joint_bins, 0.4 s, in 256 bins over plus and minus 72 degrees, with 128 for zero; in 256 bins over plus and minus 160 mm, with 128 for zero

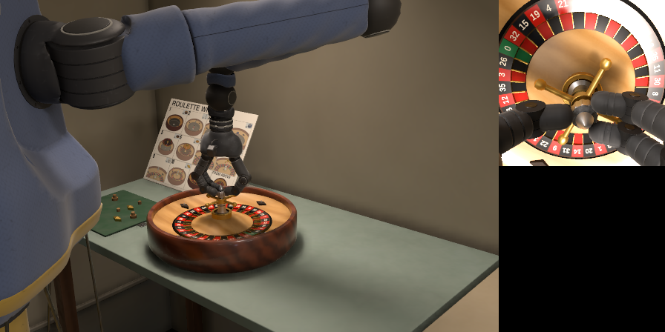R joints 104 55 -118 126 -70 -3 75, 593 -305 133, 1 4 -100, 13 99 4, 14, tips 0 -19 158, 15 17 160, -15 17 160. Torso joints 762. Base. Camera -903 -731 716, 93 22 -31, 22 -98 -3

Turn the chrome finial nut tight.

125 128 131 129 126 124 201 0 128 128 128 128 128 128 128 128 128 129 128 128 128
